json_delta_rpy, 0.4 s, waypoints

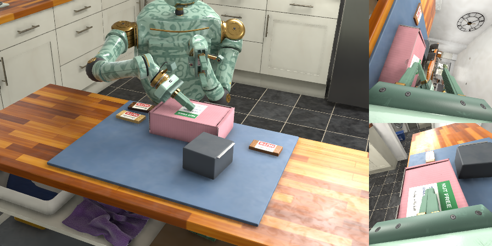R 718 -17 104, 40 72 -56, 88 -47 1, 0. L 597 45 167, 98 1 -19, 19 -5 98, 60. Base. Camera 2083 -199 774, -88 10 -47, 11 99 1

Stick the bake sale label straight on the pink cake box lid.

{"right": {"position": {"x": 32.5, "y": -19.2, "z": -1.0}, "rotation": {"roll": -0.4, "pitch": 0.3, "yaw": -0.1}}, "left": {"position": {"x": 0.7, "y": -0.2, "z": -0.3}, "rotation": {"roll": 0.0, "pitch": -0.5, "yaw": -0.4}}, "base": {"forward": -0.3, "left": -0.4, "turn_left": 0.1}}
